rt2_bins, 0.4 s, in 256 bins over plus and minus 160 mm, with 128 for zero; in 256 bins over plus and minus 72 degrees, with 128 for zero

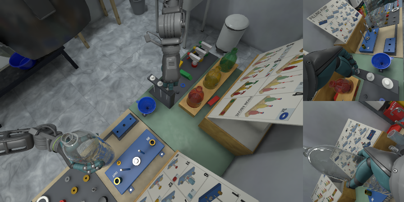R 498 -197 239, 52 85 9, 85 -52 -7, 74, tips 12 3 124, 21 92 125, 4 92 125, -12 94 121. L 498 162 188, 0 0 -100, -71 71 0, 2, tips 16 -38 124, 23 -52 125, 6 -58 126, -10 -40 61. Base. Camera 697 -78 710, -34 24 -91, 73 68 -9

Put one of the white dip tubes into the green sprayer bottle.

0 128 128 128 128 128 128 99 129 129 129 128 128 128 128 128 128 128 128 128 129 129 200 128 128 128 255 127 127 128 128 128 128 128 128 128 128 127 125 128 128 128
